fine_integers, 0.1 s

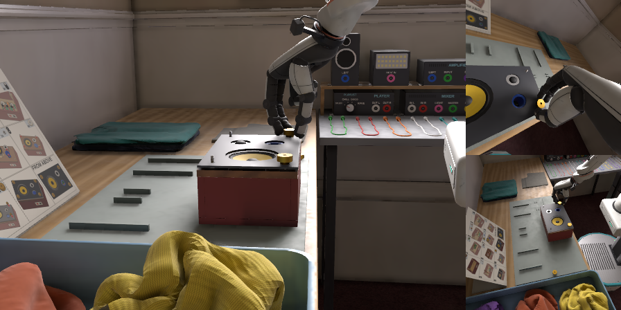R 483 -130 136, 0 0 -100, 80 -61 0, 27, tips 21 42 176, 33 91 178, 9 91 178, -14 57 94, -30 55 84. Base. Camera 257 999 347, 29 -93 -23, -96 -29 -2
48254,-13034,13645,-28138,-13947,62,2704,2088,4250,17628,3318,9088,17753,874,9079,17765,-1391,5673,9365,-3045,5533,8437,0,0,0

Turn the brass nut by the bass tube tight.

48228,-12996,13762,-28195,-13838,-25,2679,2092,4299,17625,3316,9094,17751,871,9129,17779,-1432,5676,9281,-2962,5613,8418,-6,8,-1
